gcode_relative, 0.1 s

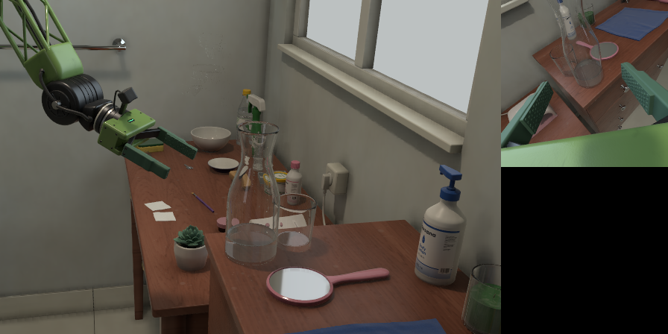R 992 -209 351, 91 -21 -36, -22 -98 0, 104. Base. Camera 1253 -1221 745, -11 93 -36, 99 14 6

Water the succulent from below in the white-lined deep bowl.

G91 G1 X-18.2 Y4.4 Z-8.7 A0.9 B3.7 C0.0 S103.8
